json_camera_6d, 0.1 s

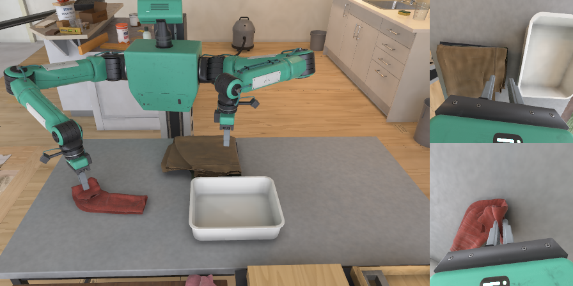R -468 153 1176, 13 90 41, -62 -25 74, 8. L 42 -11 1168, -1 83 55, -8 55 -83, 29. Base. Camera 815, 1 -83 -55
{"right": {"position": [-0.468, 0.153, 1.176], "rotation": [-0.773, 0.346, -0.532, -0.622, -0.248, 0.743], "gripper": 0.008}, "left": {"position": [0.042, -0.011, 1.168], "rotation": [0.997, 0.051, -0.060, -0.078, 0.549, -0.832], "gripper": 0.029}, "base": [0.000, 0.000, 0.000]}

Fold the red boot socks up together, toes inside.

{"right": {"position": [-0.460, 0.148, 1.166], "rotation": [-0.727, 0.372, -0.578, -0.682, -0.290, 0.671], "gripper": 0.006}, "left": {"position": [0.042, -0.011, 1.168], "rotation": [0.997, 0.051, -0.060, -0.078, 0.549, -0.832], "gripper": 0.029}, "base": [0.000, 0.000, 0.000]}
